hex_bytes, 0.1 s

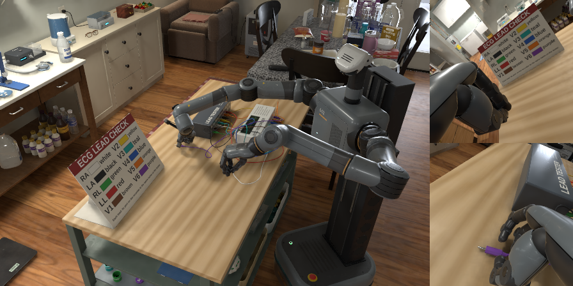R -171 1111 1592, -31 95 5, 43 10 90, 11, tips 18 27 108, 26 66 109, 6 44 74, -13 40 66. L 53 836 1048, -19 98 5, 95 20 -22, 0, tips 14 -41 121, 24 -50 125, 6 -51 125, -13 -51 121. Base. Camera 1129, 0 57 82, 100 0 0

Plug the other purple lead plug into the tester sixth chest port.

7EC80081F800800800E2C800800800800800800800800800800800800800800800800800800FFF800800800800800800800800800800800800800800800
